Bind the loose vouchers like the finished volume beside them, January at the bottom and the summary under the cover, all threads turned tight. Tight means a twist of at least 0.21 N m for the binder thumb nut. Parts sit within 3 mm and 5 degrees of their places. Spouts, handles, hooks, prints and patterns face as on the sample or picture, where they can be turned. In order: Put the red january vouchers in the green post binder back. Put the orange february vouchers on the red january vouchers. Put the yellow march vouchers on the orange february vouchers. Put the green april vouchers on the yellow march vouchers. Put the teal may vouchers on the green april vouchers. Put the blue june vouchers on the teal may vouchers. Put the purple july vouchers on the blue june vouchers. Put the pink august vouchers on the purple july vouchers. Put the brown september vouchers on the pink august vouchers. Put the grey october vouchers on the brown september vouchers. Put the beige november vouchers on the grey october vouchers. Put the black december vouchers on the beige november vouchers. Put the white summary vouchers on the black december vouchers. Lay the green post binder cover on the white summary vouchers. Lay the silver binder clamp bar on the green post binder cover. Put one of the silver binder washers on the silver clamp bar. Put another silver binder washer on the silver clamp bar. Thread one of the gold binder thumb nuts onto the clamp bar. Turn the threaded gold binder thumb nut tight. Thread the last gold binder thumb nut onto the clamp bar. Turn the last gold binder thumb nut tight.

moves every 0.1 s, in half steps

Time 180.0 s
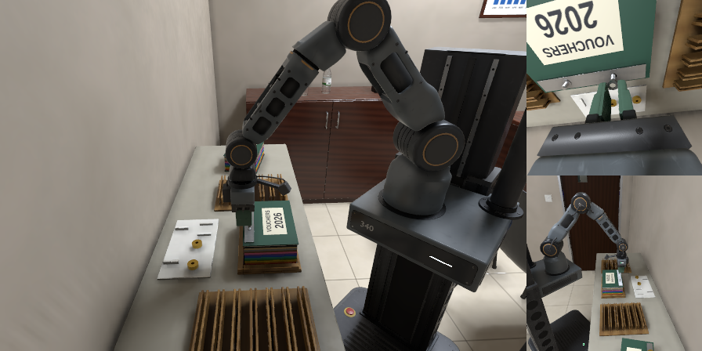C528 R486613409500600500504500400015e543501412

R502506499
R502512499
R501512502
R500508503
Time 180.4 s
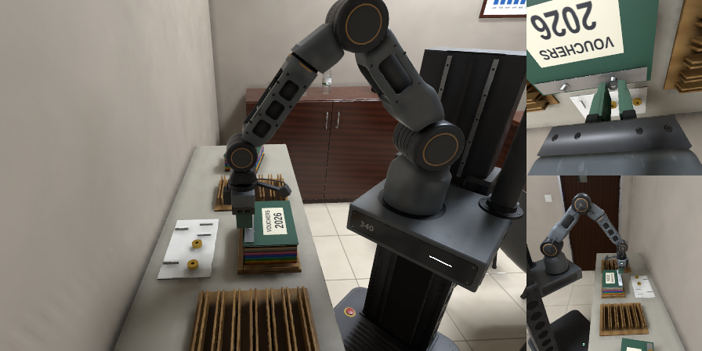C528 R486615409500600500504500400015e542501412

R498504501
R499502498
hold
R502502499
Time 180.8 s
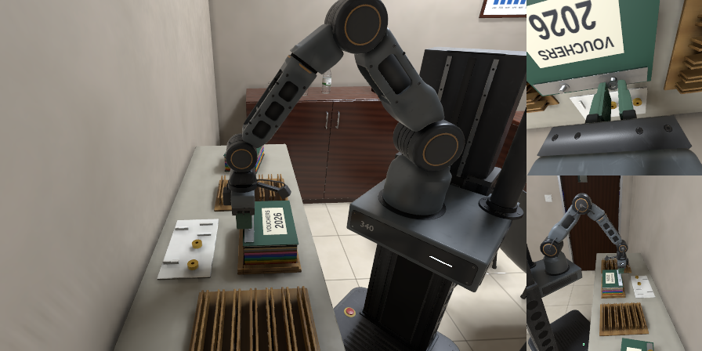C528 R486616409500600500504500400015e542502412

hold
hold
R500502500
hold
hold
